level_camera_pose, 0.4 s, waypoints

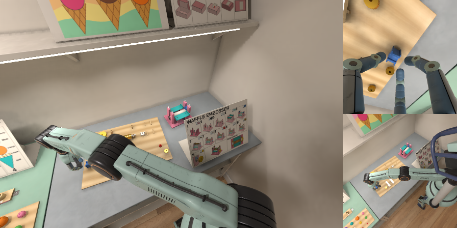R -482 690 292, -1 100 1, -94 0 -34, 35, tips 0 -39 146, 16 9 147, -16 10 147. Base. Camera 754, 0 72 69, 100 0 0
R379672323499600501406500466035t500500500i500500500m500500500 B500500500

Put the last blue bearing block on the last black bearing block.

R379680324497600501405498468035t500499500i500499500
